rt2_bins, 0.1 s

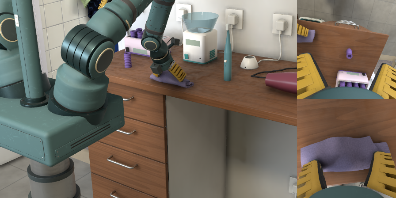R 597 -58 911, 50 -1 -86, -2 -100 1, 76. L 580 181 1125, 0 0 -100, 0 100 0, 87. Camera -825 -1075 1538, 73 58 -38, 61 -79 -4

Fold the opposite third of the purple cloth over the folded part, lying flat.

0 129 128 125 129 142 128 36 128 128 128 128 128 128 1
